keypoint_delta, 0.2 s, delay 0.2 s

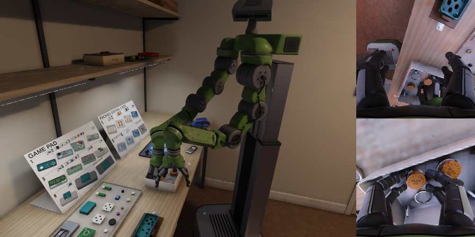R -84 708 964, 0 100 0, 55 0 84, 40, tips 18 -27 146, 18 29 146, -18 30 146, -18 -29 146. L -5 615 801, -1 100 1, -100 0 -7, 125, tips 18 71 147, 18 -70 147, -18 -70 147, -18 71 147. Base. Camera 730, 1 35 94, 100 -3 0

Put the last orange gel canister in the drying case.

R501460504503500503498500496t500499500i500499500m500498500r500501501 L500500500496500500505500500i500500500m500500500r500499500 B500500500
